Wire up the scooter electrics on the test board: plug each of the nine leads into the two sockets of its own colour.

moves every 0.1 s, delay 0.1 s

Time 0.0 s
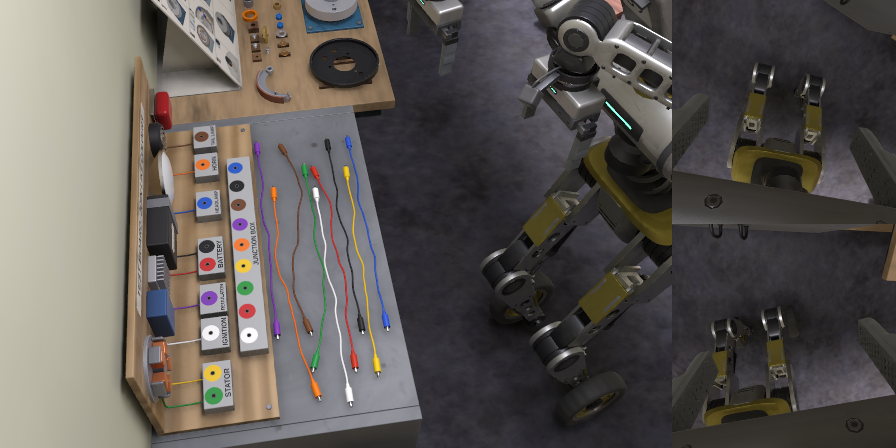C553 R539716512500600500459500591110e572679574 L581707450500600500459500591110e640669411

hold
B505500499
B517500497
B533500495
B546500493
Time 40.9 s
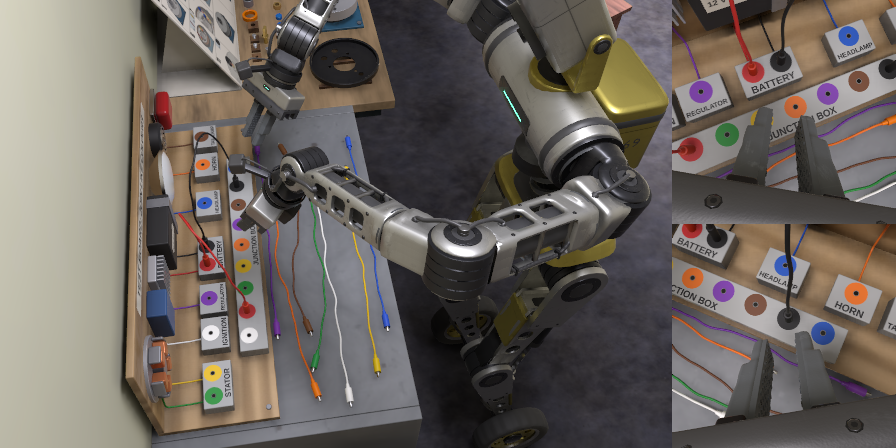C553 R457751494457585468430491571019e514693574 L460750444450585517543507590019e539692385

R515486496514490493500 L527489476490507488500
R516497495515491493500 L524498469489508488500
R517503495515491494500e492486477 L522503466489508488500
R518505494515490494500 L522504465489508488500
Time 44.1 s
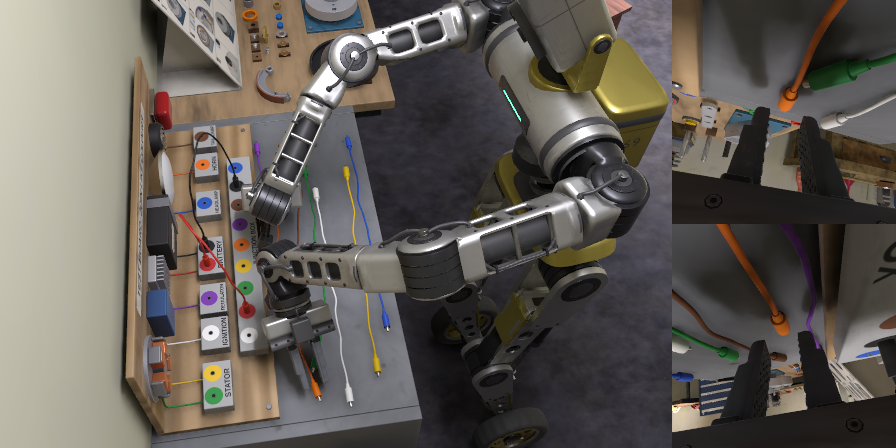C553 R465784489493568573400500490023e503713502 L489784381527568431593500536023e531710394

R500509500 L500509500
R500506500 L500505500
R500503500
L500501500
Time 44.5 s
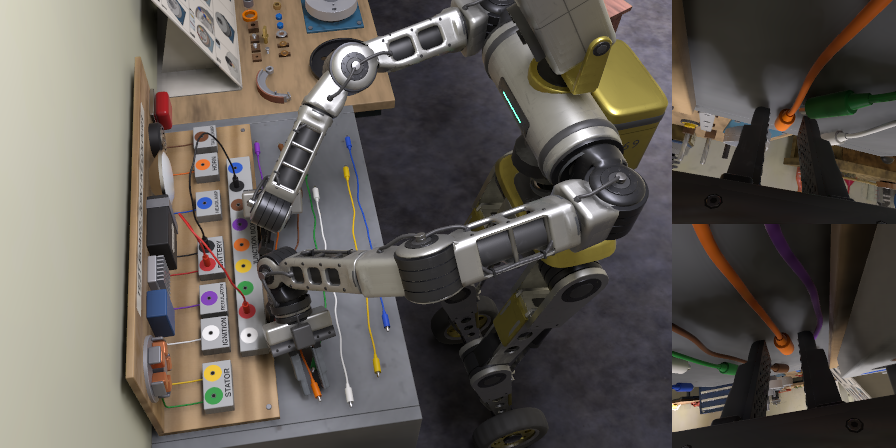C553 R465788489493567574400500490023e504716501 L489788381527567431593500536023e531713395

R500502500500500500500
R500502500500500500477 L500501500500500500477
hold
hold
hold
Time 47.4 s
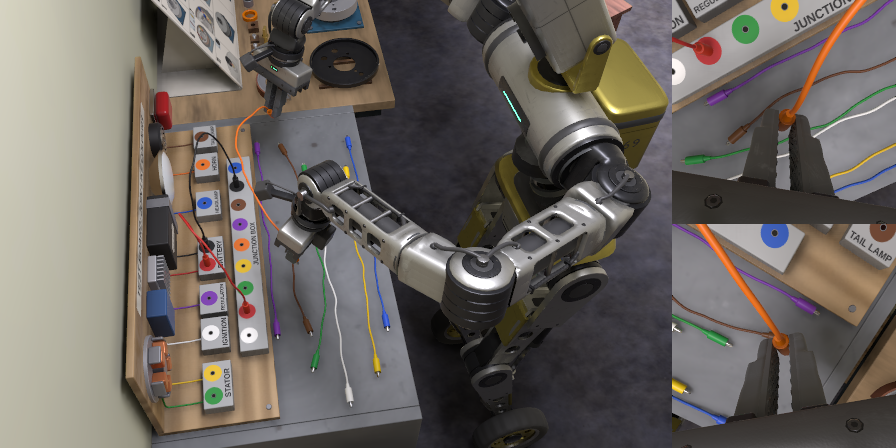C553 R464759519475596484424491564010e522698584 L479759433474596509551506586010e543697377

R484499508487510501500 L480500535511492506500e488506515
R476504497489509501500 L476504528510492505500e488506516
R468507487491507502500 L474507520508493505500
R464510481493505503500 L475511512506495505500
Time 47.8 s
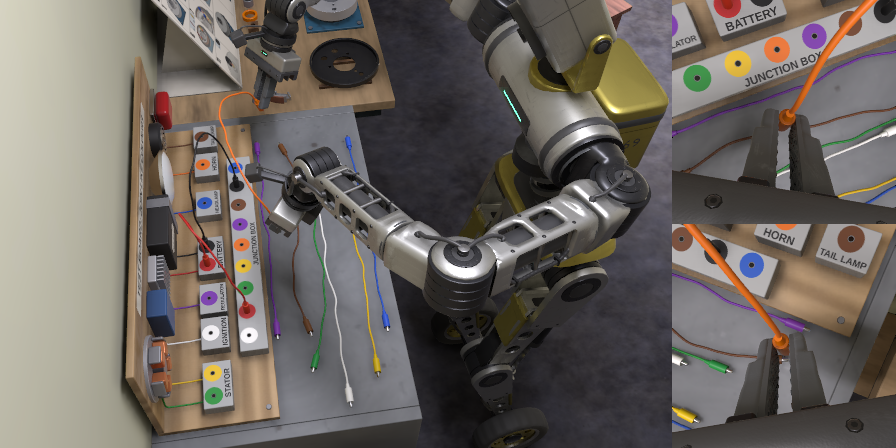C553 R455759521469590468435505576010e523702586 L468759449462590522539494592010e537701385

R464511479494504504500e477502478 L477512507504497506500
R467512478495503506500e479501478 L481512503502498507500
R470513478497502507500 L484513500501498508500
R473513480498502508500 L486514499501499509500
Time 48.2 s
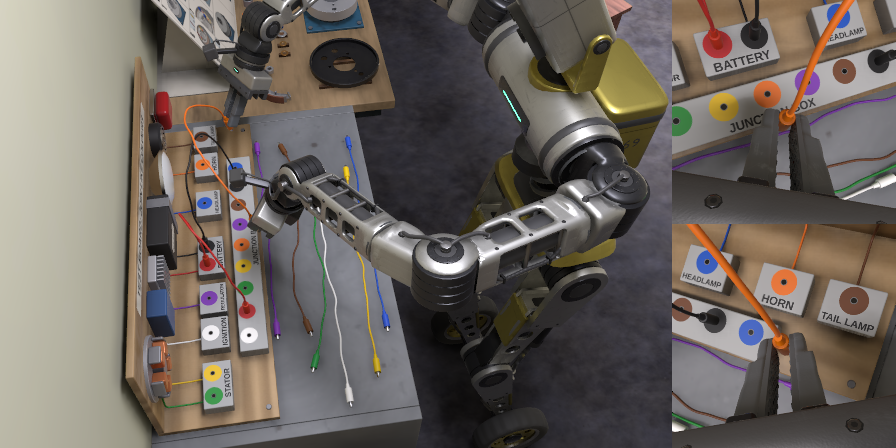C553 R440764512461584462439507579010e514703576 L459764452453585524535493593010e534706388

R476515481497501508500 L487515499501499509500
R481517486498501509500 L490516499500499508500
R487517490499501509500 L493517500499499508500
R493514494499500506500 L496513501499500507500
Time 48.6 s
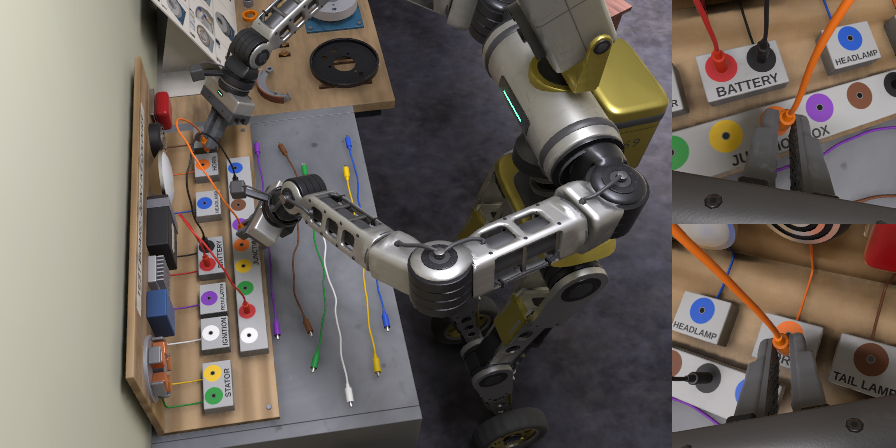C553 R430770505452578461440503580010e510706571 L454771452443578524535496594010e534710388

R496509497499500504500 L499508501499500504500
R498504499 L500504500500500502500
R500501499
L500500500
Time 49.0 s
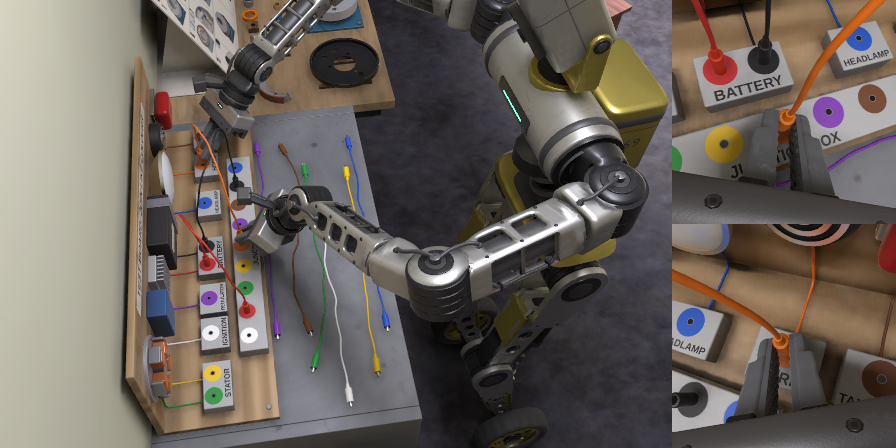C553 R428775503446574460440500580010e509709569 L453775452437574523535500594010e534713388

hold
hold
R500502501 L499502499
R500504501 L499504499
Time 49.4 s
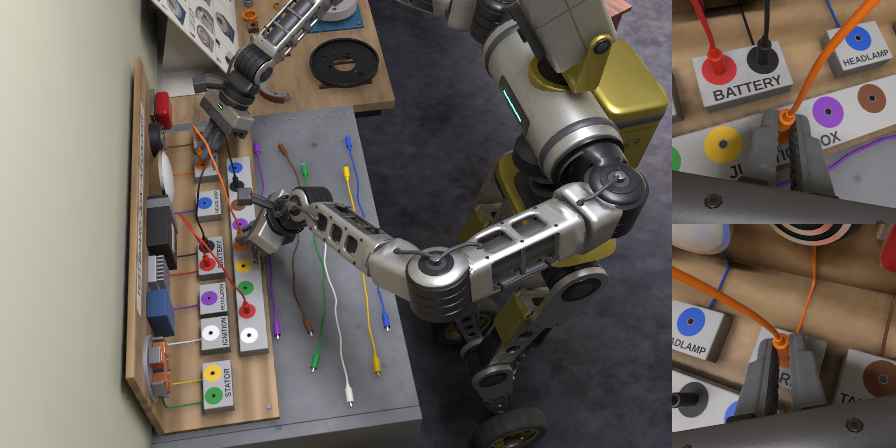C553 R428775503447574460440500580010e509709569 L453775452437574523535500594010e534714388

R500507500 L500507500
R500509500 L500509500499500499500e498501504
R502517500502500498500 L502517499499500497500e498503505
R503527501503500495500 L503526499498500495500
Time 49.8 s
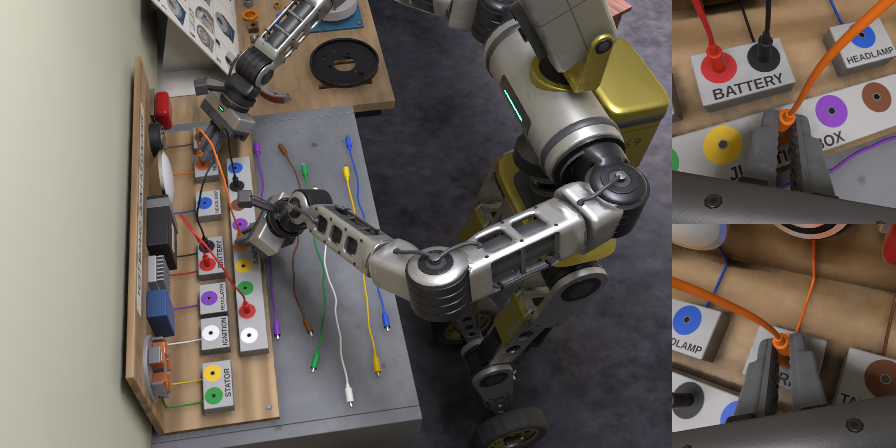C553 R428776503446574459440500580010e508710569 L453777452437574523535500594010e534714389

R504531502504500494500 L504531498498500494500
R505533503 L504533498498499493500
R505532503504499493500 L505532498
L505532498497500492500
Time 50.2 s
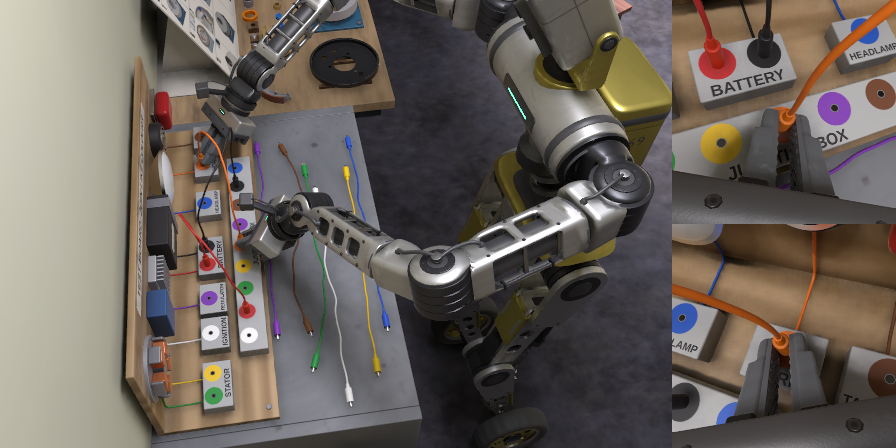C553 R428778503445573460440500580010e508711568 L453778452436573523534500594010e533716390

hold
R505530503 L504530498497500492500
R503520502503500495500 L503520499498500494500
R502509502502500497500e500497501 L501509499499500497500
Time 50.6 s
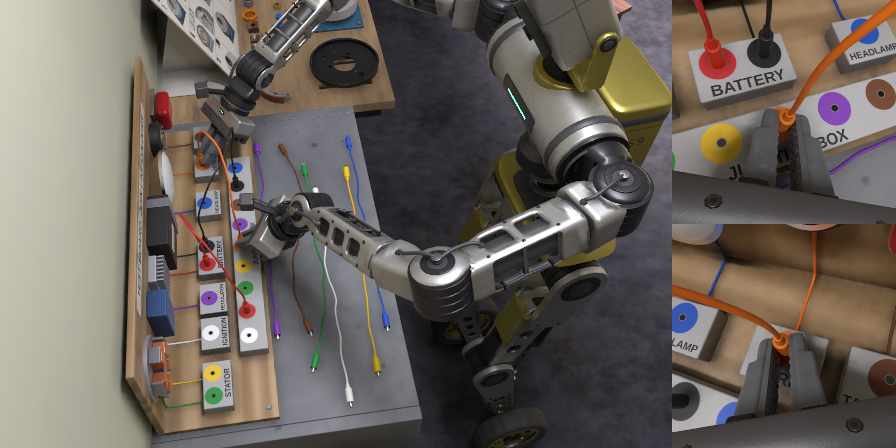C553 R428778503446573459440500580010e508711568 L453778452436573523535500594010e534716390

R501504501502500498500e500496501 L500504499
R500501501501500499500e501497499 L499501499499500498500
R500500501 L499500499
L500500499500499500500
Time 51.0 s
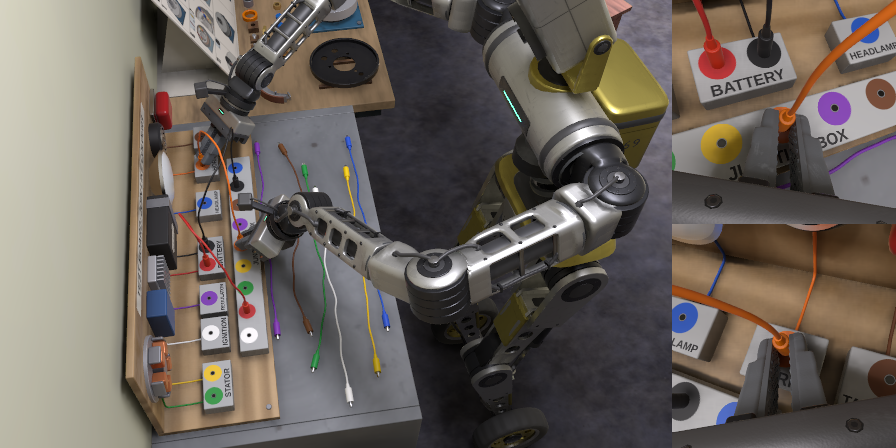C553 R428778503446574459440500580010e508710569 L453778452437574524535500594010e534716389

hold
hold
R500500501500500500510 L500500499499500500510
R500500501500500500509 L500500499499500500509
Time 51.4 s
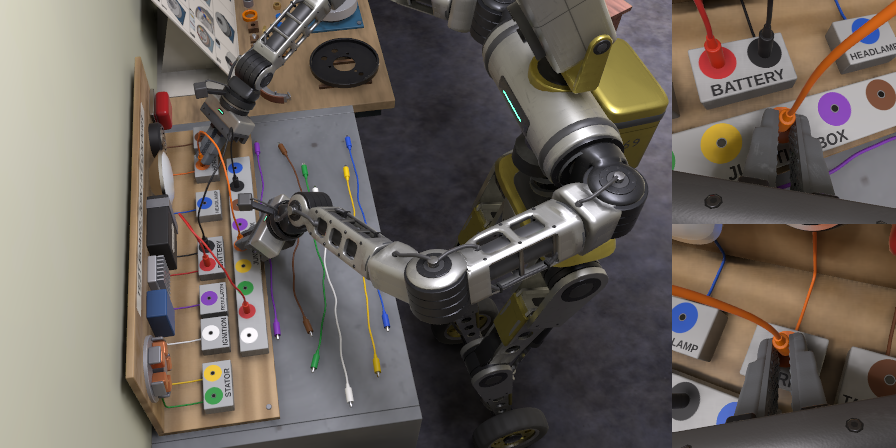C553 R428778503446574459440500580011e508710569 L453778452437574523534499594012e534716389

hold
L500500501
R501499500
R503496501 L502496500
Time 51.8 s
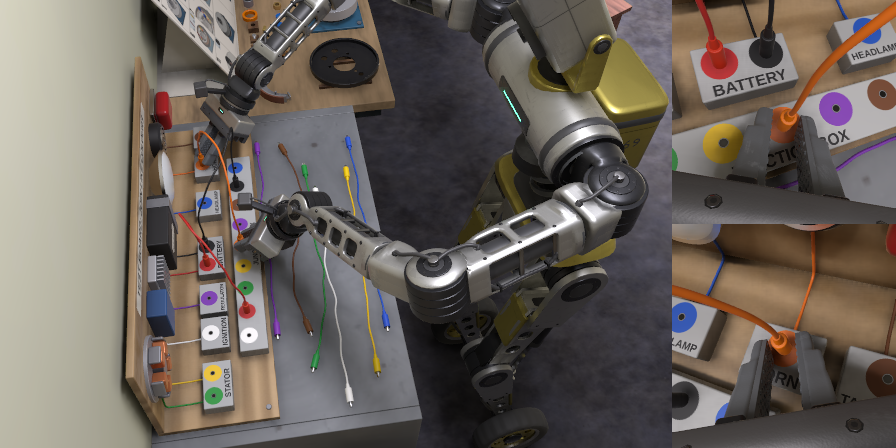C553 R428778503447574459440500580019e508710569 L452778452437574523534500594019e534715389

R505492504501500500500 L506491498e502491495
R511483509 L510484496500501500500
R517475513502499499500 L513479495499501499500
R523468516504497498500 L514474496497502497500
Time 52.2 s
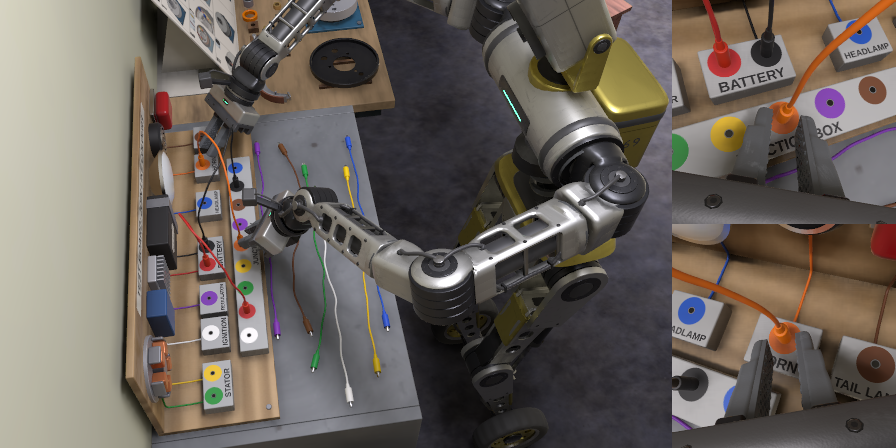C553 R432772506447575460440499580019e510707572 L456773450438575523535500594019e535712386

R527465517506496498500 L514472495495503496500
R530463515508496497500 L513467496492505495500
R531463511510495496500e517483514 L513462496491506494500e504468502
R532464507512493496500e513482508 L512459497490507493500
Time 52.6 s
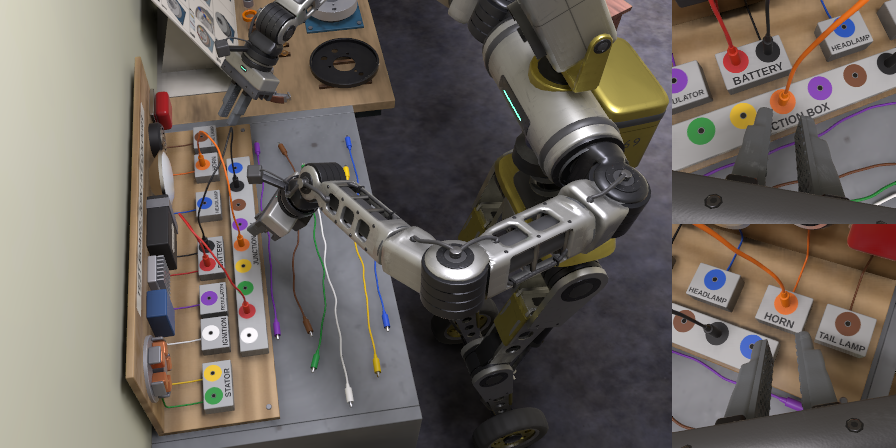C553 R444756513451580465435494576019e519701582 L462759449444580519541507591019e537702383

R532468505513492495500 L512461496488508492500
R528477504514492495500 L514471493488508491500
R523488503515492494500 L516485488487508491500
R520497502516491494500 L518496485487509491500
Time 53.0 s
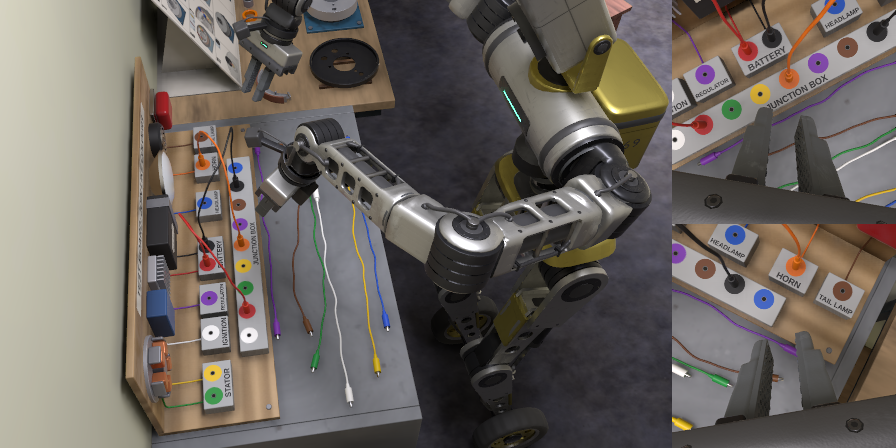C553 R457744515460589477426484565019e524695585 L468744446456589510553516584019e539690385

R518502501516491494500 L518502483487509491500
R517504502515491495500 L519505482486509491500
R516505502515491495500 L519505482486509491500
R514506501515491495500 L518506482486509491500
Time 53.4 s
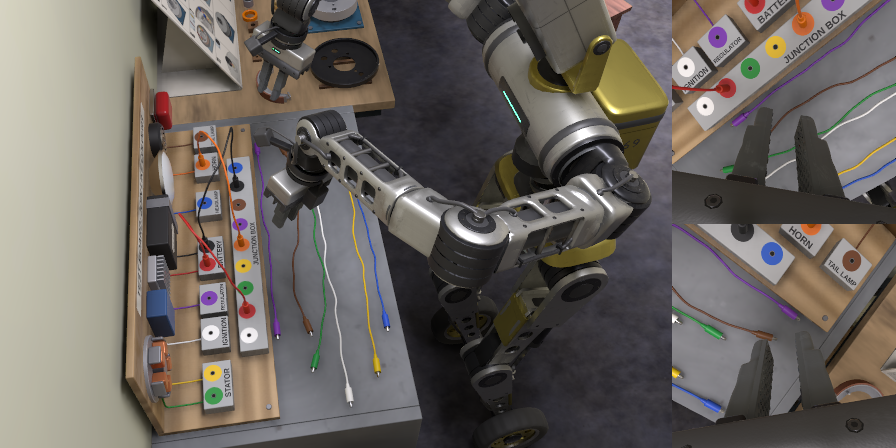C553 R465745516469595494416476549019e521690581 L476745438469595496567524571019e540687386

R511508501516492495500e489488482 L514508482487508491500e499494505
R504514500516492494500 L506514483487508491500
R495519499515491494500 L497519483486509491500
R487525498515491495500 L490525483486509491500
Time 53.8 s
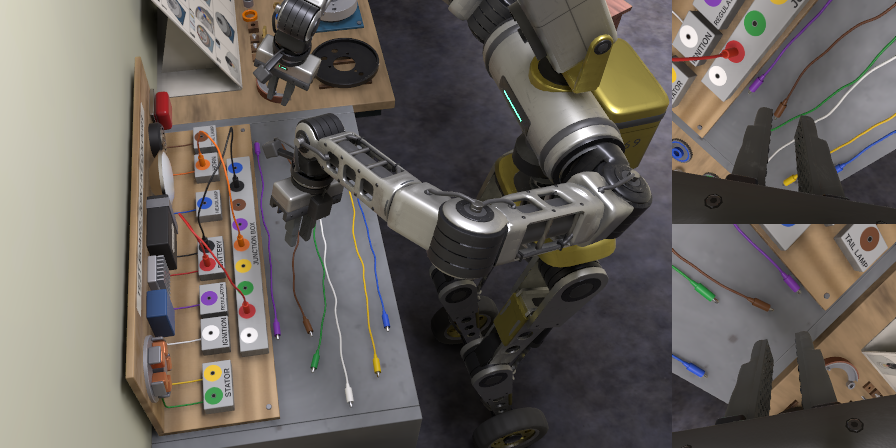C553 R468749516477596514409473532019e516686573 L481749431481596480579527556019e539685388

R483527497515492495500 L486527482487509491500
R483528496515492495500 L485528482487509491500
R483528497515491495500 L485528483486509491500
R485528498515491495500e484510463 L487528486486509492500
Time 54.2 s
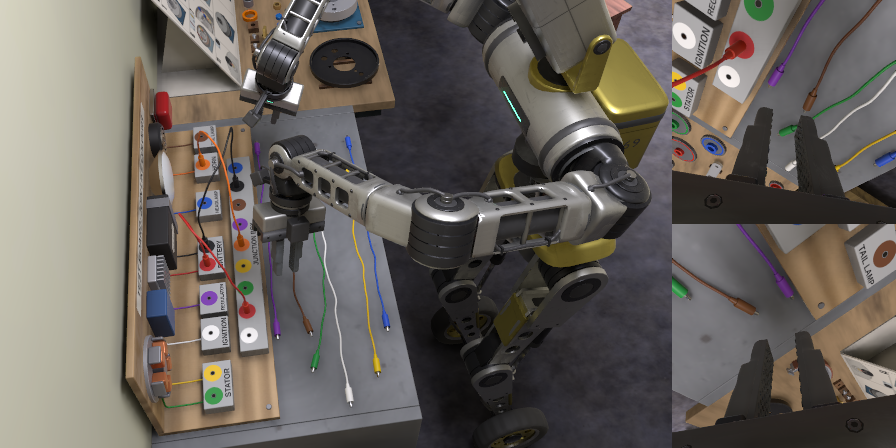C553 R461762515481592534404476513019e507688558 L475761423491592462589524538019e533692396

R488529498515491496500e486513464 L490528488487509492500
R493529498514491496500e488522472 L494529491487508492500
R498528499513492496500e491525479 L498528495488507493500
R500521500510495497500 L500521498491506494500
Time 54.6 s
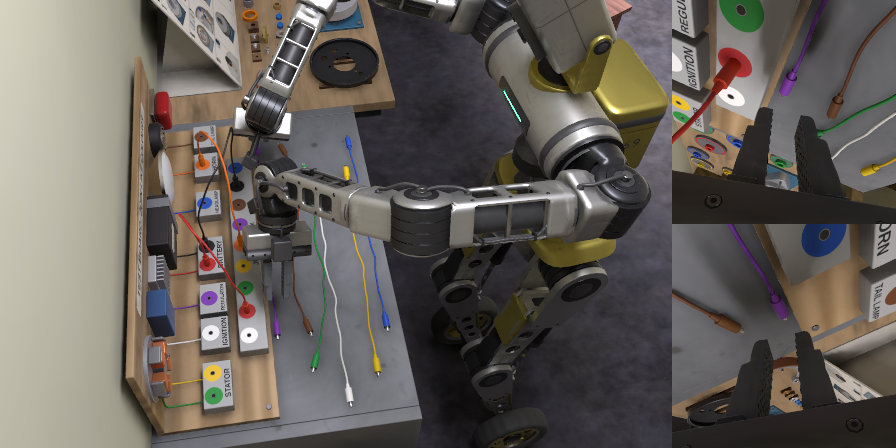C553 R457774514482584551402482495019e500696543 L471774418497584445596518522019e528701406

R500513500506497498500 L500513499494504496500
R500506500503498499500 L500506500
hold
L500500500
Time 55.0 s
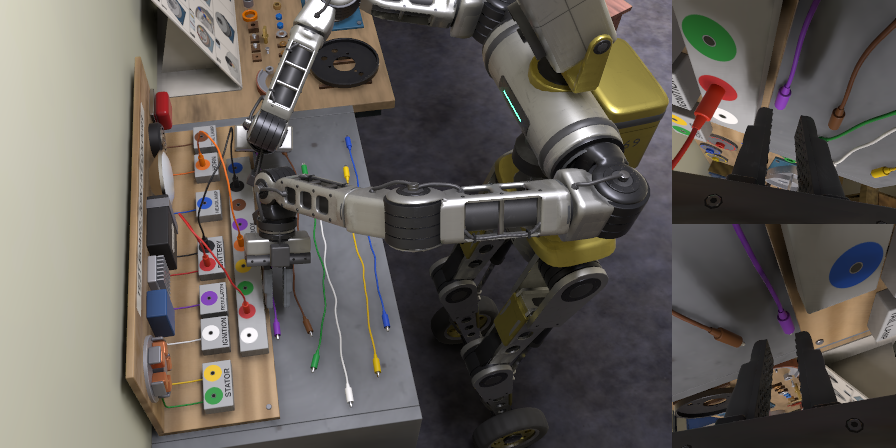C553 R457779514482580557402486489019e498701538 L471779417498579439598515516019e526707412

hold
R500500500500500501500 L500500499
R500502504504500503500 L500502496496500501500
R499504509507500505500e499507498 L501505491492499503500
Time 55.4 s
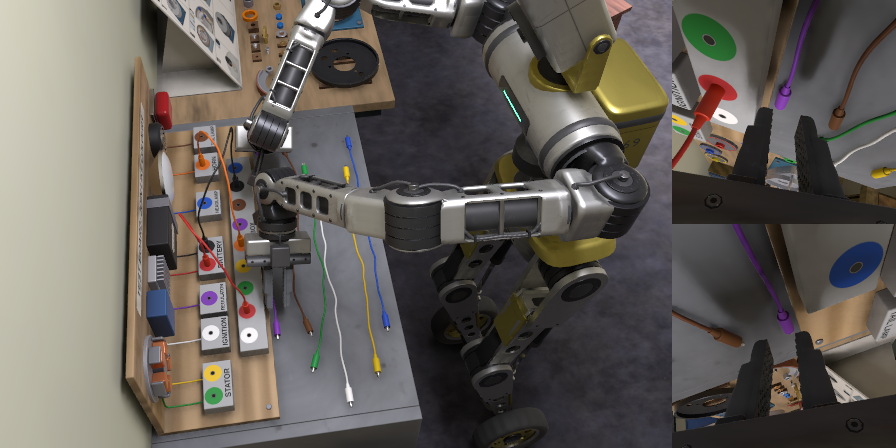C553 R457779514481579558402484489019e499701538 L471779417498579439598515516019e526707412

R499507511509500506500e499512499 L502507488489498504500
R498508512510500507500e499512497 L502508488489498504500e498512505
R498508510509500506500 L501508490491498503500e500514504
R499508506506500504500 L501509493494499502500
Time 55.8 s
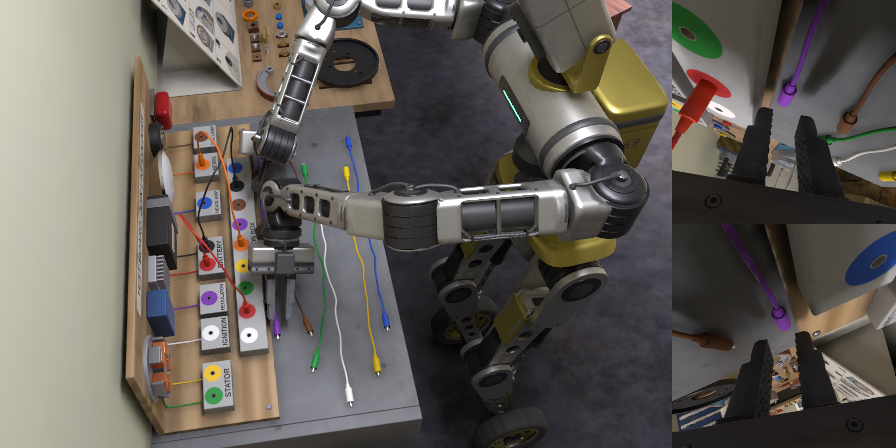C553 R456783519474568568404477486019e498705536 L472782412495568427596523515019e526710414

R500509503 L501509496
R501508501 L501508499499500500500
R502505500500501499500 L501505500e501509497
R503503500501500498500 L503503501500500498500e501509496
